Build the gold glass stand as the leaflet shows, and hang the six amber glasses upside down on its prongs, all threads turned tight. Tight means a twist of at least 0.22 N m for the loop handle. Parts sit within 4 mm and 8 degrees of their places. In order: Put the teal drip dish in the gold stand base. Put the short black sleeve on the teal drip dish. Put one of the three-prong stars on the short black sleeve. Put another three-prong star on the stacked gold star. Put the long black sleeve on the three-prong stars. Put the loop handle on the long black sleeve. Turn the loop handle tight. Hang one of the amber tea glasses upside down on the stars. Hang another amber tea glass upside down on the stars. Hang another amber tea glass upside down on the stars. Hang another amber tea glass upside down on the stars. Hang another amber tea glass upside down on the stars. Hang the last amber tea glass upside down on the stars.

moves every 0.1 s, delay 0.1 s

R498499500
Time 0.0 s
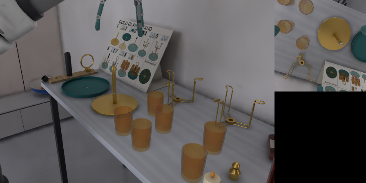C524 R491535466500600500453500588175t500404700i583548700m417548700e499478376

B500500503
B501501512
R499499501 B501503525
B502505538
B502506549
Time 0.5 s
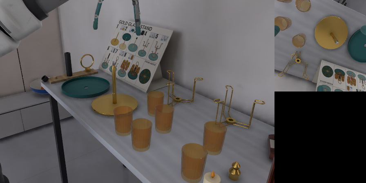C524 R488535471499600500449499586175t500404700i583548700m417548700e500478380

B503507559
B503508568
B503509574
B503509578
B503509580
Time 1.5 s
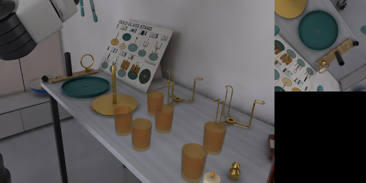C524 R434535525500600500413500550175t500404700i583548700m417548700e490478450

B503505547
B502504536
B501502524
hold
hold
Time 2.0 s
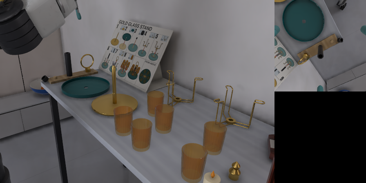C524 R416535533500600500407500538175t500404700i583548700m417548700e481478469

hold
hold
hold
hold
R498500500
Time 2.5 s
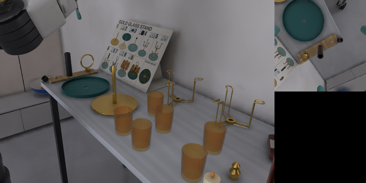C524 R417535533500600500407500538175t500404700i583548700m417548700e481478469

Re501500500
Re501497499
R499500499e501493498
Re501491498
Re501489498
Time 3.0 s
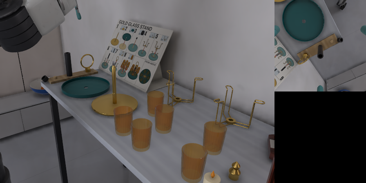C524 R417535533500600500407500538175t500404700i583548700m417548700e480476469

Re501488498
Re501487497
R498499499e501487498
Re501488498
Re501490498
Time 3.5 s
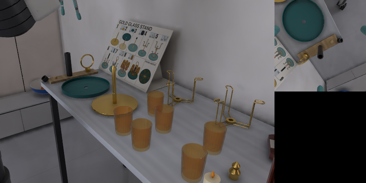C524 R417535533500600500407500538175t500404700i583548700m417548700e480470468

R499499499e501493499
hold
hold
hold
hold
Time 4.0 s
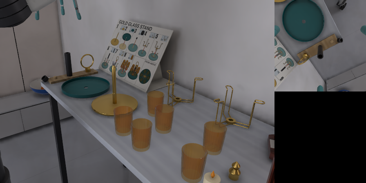C524 R417535533500600500407500538175t500404700i583548700m417548700e480468467

R498507497501501499500t500501500i499499500m501499500
R498517493501501498500t500507500i494497500m506497500
R497534488502503496500t500512500i490494500m510494500
R497549484503504494500t500511500i490495500m510495500
R496562480505505492500t500511500i491495500m509495500e505516504
R496571476506505491500t500511500i491495500m509495500e503518506
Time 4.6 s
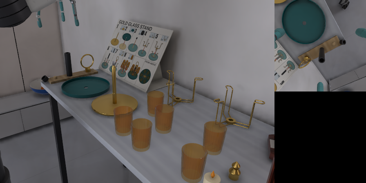C524 R417546530504600502409503541152t500417700i571541700m428541700e482472468

R496575475506505491500t500511500i491494500m509494500
R496577474506505491500t500511500i491494500m509494500
R496578474506506491500t500511500i491494500m509494500
R495577474506506491500t500511500i490495500m510495500
R495573475506505492500t500511500i490495500m510495500e488533519
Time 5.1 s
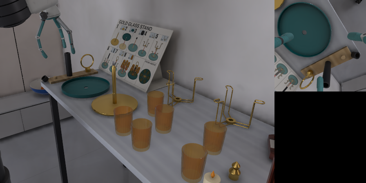C524 R417574522517598508413511548120t500434700i558533700m442533700e482480472

R496566478506504493500t500511500i490495500m510495500
R497551483505503495500t500511500i490494500m510494500
R497537487503503496500t500512500i490494500m510494500
R498521492502502498500t500512500i490494500m510494500
Rt500512500i490494500m510494500
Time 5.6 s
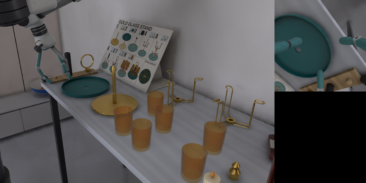C524 R416599514526595514417515554083t500453700i542524700m458524700e477492479

Rt500512500i490494500m510494500
Rt500513500i489494500m511494500
Rt500513500i489494500m511494500
Rt500513500i489494500m511494500
Rt500506500i489493500m511493500
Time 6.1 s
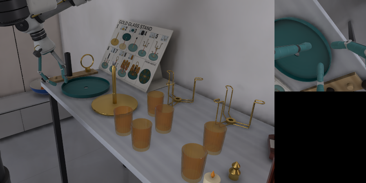C524 R416601513527595514418515555043t500475700i525515700m475515700e476494480

Rt500506500i495497500m505497500
R498498500i495497500m505497500
Rt500509497i491495496m509495496
Rt500500499i498499500m502499500
hold
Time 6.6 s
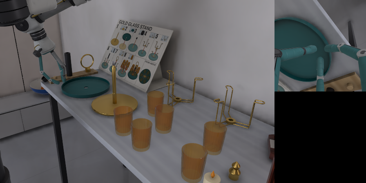C524 R416601513527595514418515555015t500487699i512507699m488507699e476494480

hold
R500504498t500499501
R501510497
R502518497
R502524498
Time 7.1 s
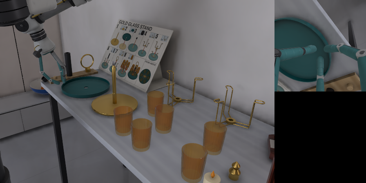C524 R416602513527595515418515555018t500484699i513508700m487508700e476495480

R500523499
R499519499
R499512499
hold
hold
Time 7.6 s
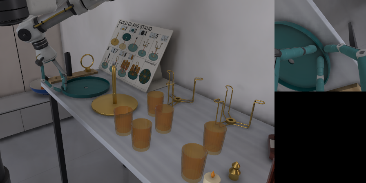C524 R417611513527595514418515555018t500484700i513508700m487508700e476501481

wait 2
R498500499
R498502500500499499500
R498503500
R498504500
R499504499
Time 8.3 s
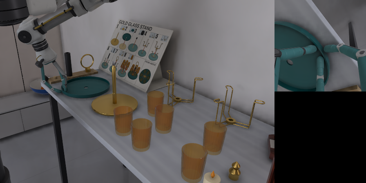C524 R417612513528595515417516554018t500484700i513508700m487508700e475502481

R499505499
R499499500
R500498500
hold
Ri503502501
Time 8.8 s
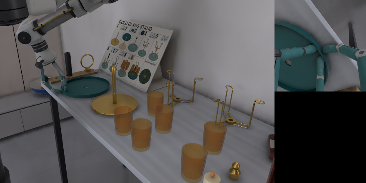C524 R416613513528595515417516554017t500484700i512507699m487508700e475502481

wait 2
R499499499500501500500t500502500i500500501m503499500
R499500499500501501500t500505500i496498500m505497500
Rt500505500m505497500
R500501499t500505500i495497500m505497500
Rt500505500i496497500m505497500
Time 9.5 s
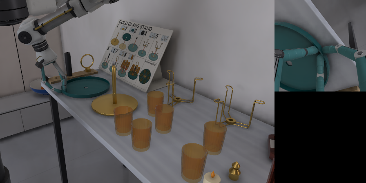C524 R417613513527595514418515555008t500490700i510506700m491505700e476502481

Rt500505500i500500499m505497500
Rt500506499i500500499m506497499
Rt500508497i489493496m510495496
Rt500521490i471483486m527485485
Rt500533482i456474473m542477472
Rt500536480i453472469m545475469
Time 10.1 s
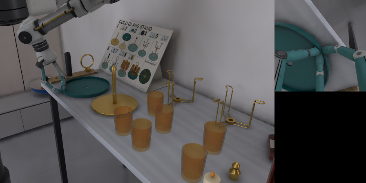C524 R417613513527595515418515555000t500495699i508505699m496502699e476502481

Ri454473469
hold
Rt500532483i457475473m540477473
Rt500533482i456474472m542476472
Rt500534481i454473470m544475470
hold
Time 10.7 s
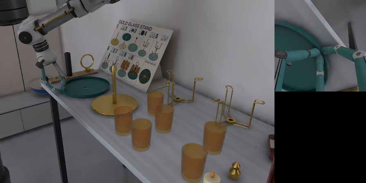C524 R417613513527595514417515555000t500496698i507505699m496502698e476502481

Rt500532483i458475473m540477473
R498497499500500498500t500524488i466479481m532482481
R497492499501500496500m532482482
R496485499502500496500i466480481
R496477499502500496500
R498474500
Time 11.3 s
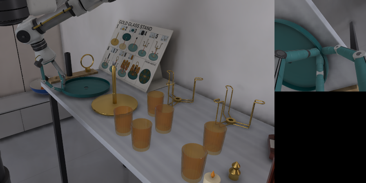C524 R416610512529594515418517555000t500496698i507505699m496501698e475501482

R499476500
R499482500t500527487i464478479m534481479
Rt500530485i460476476m538479476
Rt500533482i456473471m542477471
Rt500535481i454472470m544476470
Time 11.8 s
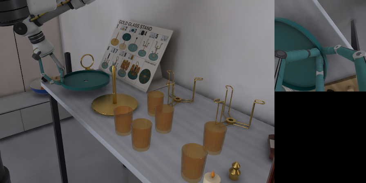C524 R416603513530594516418517555000t500496698i507505699m496501698e475496481

R499498499
hold
R499497499
R500489499500503499500
R502479499500507500500
R505463498500513500500e507477492
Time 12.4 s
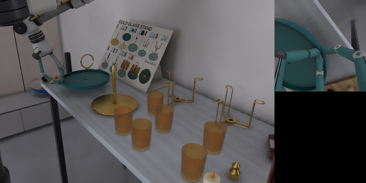C524 R416602512531594515418518555000t500496698i507505699m496501698e475496481

R508451497500517501500e509468488
R510441496500521500500
R511437495500522501500
R511434495500523501500
R512434495500524501500
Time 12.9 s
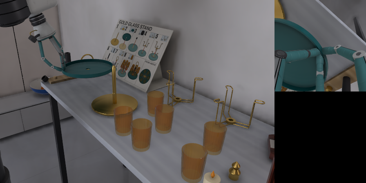C524 R420584511532594508433516572000t500496698i507505699m496501698e478484476

R516435494499525500500
R522440492499526500500e514467474
R532451488499528499500e520473470
R543464484500529499500e527481465
R552480481499529498500e533493463
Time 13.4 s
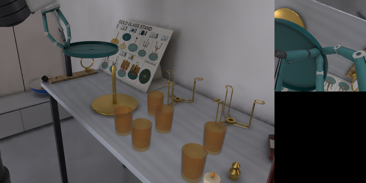C524 R428560508531595497461515591000t500496698i507505699m496501698e484471466

R556492479499528497500e534500463
R555504479499526496500e532506466
R549511481499523496500e528508470
R534517486499516497500
R518519492
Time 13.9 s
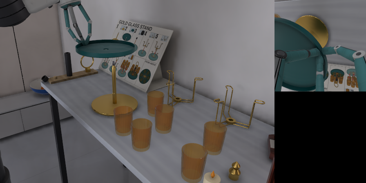C524 R449557499529594485498516599000t500496698i506505699m496501698e496470452

R506515497
R500508499500501498500
hold
hold
hold
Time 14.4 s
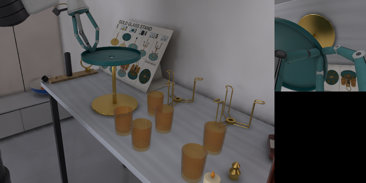C524 R455562497530594482507517598000t500496698i506505699m496501698e499473450

R498498500499500500500
hold
R500501501500500500500
R503506504501500501500
R505512505502500501500
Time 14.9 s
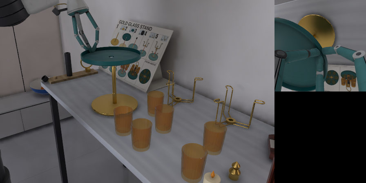C524 R454562497529594482506517598000t500496698i506505699m496501698e499473450

R504518504
R502523502
R499527500
R498533499
R498540499e502522508
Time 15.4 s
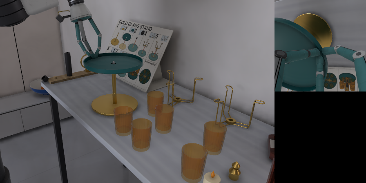C524 R456570499528595484506515599000t500496698i506505699m496501698e501478451

R498547499e501525510
R498551499
R498553499
R498553499
R499552499e498530510
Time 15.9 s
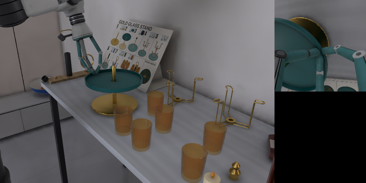C524 R456589499528595483506515599000t500496698i506505699m496501698e501488455

R499548499e499527508
R499540499e499522506
R498530498e500518504
R499517500e500511502
Re500505501
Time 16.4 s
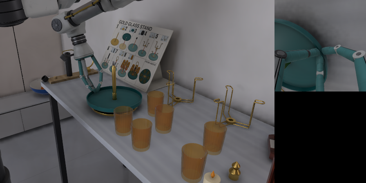C524 R456608499528595483506515599000t500496698i506505699m496501698e500498459

hold
hold
hold
R498499499500500500500t500527487i464478479m534481479
Rt500509497i487492495m512493495
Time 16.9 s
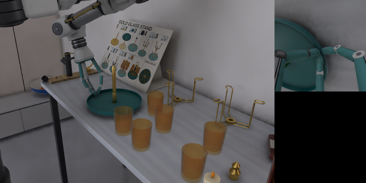C524 R456610499528595484506515599000t500496698i506505699m496501698e499500459

Rt500499500i501500500m499500500
Rt500499500i501500500m499501500
Rt500499499i501501500m499501500
Rt500499500i501501500m499501500
Rt500495500i504503500m495504500
Rt500491500i507503500m492506500
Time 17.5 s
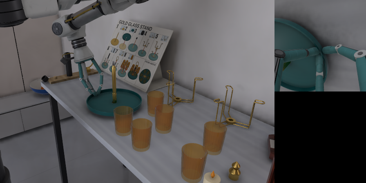C524 R456610498528595484506515599004t500493698i509507699m493502699e499500459

Rt500491500i505502500
Rt500496501i501500500
hold
hold
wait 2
R500489500t500493500i506503500m495503500
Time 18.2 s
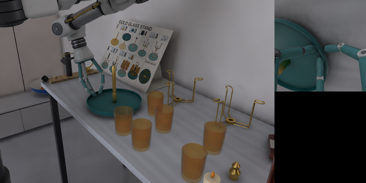C524 R456610498528595484506515599020t500484699i514509699m485508699e499500459

R498480501500498500500t500488500i511506500m490506500
R488471506499491500500t500489500m490506500
R475469511498481501500i506503500
R459476519496468502500e477485524
R448486525495458504500e468490532
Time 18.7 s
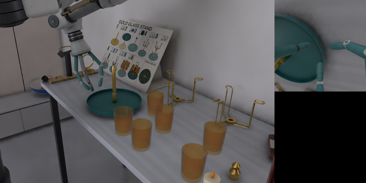C524 R452602501529595486494516599045t500471699i525514699m475514699e498496460

R440494529494452504500
R438498530493449504500
R437498530493448502500
R438498529493448501500
R438498529494448500500e453500531
